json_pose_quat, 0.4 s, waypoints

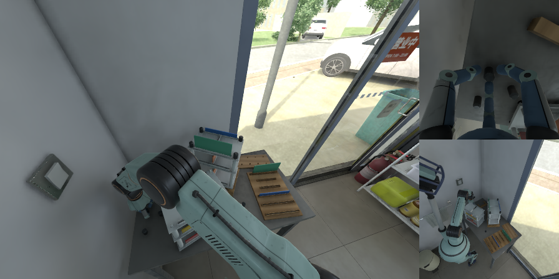R 441 391 23, 0 0 -100, -25 -97 0, 33, tips 0 -25 147, 21 12 146, -21 12 146. Base. Camera 52 183 747, 72 -24 -65, -31 -95 0
{"arm": {"position": [0.441, 0.391, 0.023], "rotation": [0.001, -0.992, 0.128, 0.000], "gripper": 0.033, "thumb": [0.000, -0.025, 0.147], "index": [0.021, 0.012, 0.146], "middle": [-0.021, 0.012, 0.146]}, "base": [0.000, 0.000, 0.000]}

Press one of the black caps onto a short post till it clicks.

{"arm": {"gripper": 0.018, "thumb": [0.000, -0.016, 0.147], "index": [0.015, 0.009, 0.146], "middle": [-0.016, 0.009, 0.146]}}
